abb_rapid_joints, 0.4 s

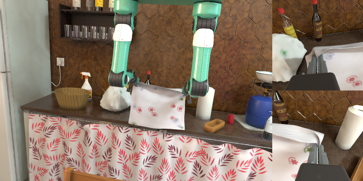R joints -2 -22 110 4 -26 -4, 365 -181 245, 88 6 -48, 7 -100 0, 2. L joints -1 -23 118 5 -33 -6, 365 182 275, 88 -6 -47, -7 -100 0, 2. Torso joints 490. Base. Camera -1062 -76 602, 95 17 -25, 19 -98 7
T_ROB_R: MoveAbsJ [-1.9,-22.1,110.0,3.6,-26.4,-4.4], vmax, fine, tool0;
T_ROB_R: g_MoveTo 2.0;
T_ROB_L: MoveAbsJ [-0.9,-22.8,117.7,5.1,-33.3,-6.0], vmax, fine, tool0;
T_ROB_L: g_MoveTo 2.0;
Set_torso [489.7];
Set_base [0.0,0.0,0.0];

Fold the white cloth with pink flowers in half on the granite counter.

T_ROB_R: MoveAbsJ [-1.3,-19.3,107.0,5.2,-26.7,-5.7], vmax, fine, tool0;
T_ROB_R: g_MoveTo 0.6;
T_ROB_L: MoveAbsJ [-0.7,-19.9,114.9,5.5,-34.2,-6.3], vmax, fine, tool0;
T_ROB_L: g_MoveTo 0.3;
